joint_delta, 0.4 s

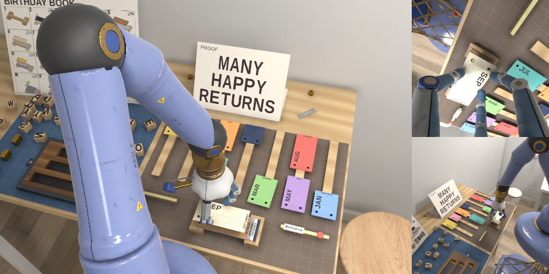R joints -32 33 -35 137 54 23 -50, 371 3 65, 1 0 -100, 100 1 1, 47, tips 0 -41 147, 22 16 148, -22 15 149. Torso joints 579. Base. Camera -57 -171 896, 58 24 -78, 30 -95 -7

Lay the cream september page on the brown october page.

R526516532496527481476485t500518495i493489496m507489496 B500500500
